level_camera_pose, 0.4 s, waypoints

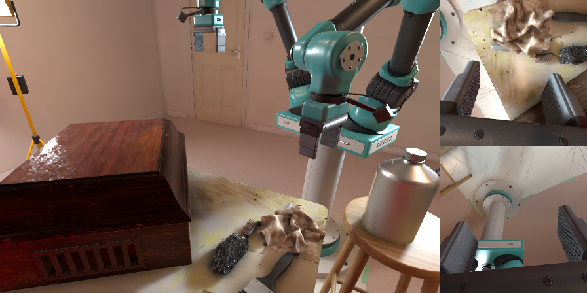R -39 40 900, 0 100 0, -73 0 69, 94. L 218 223 475, 0 100 -1, -79 0 -61, 73. Camera 471, 0 43 90, 100 1 0
R490510475500600500427500569094 L555556369500600499421500439073

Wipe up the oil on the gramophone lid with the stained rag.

L552567368500600499406500466070
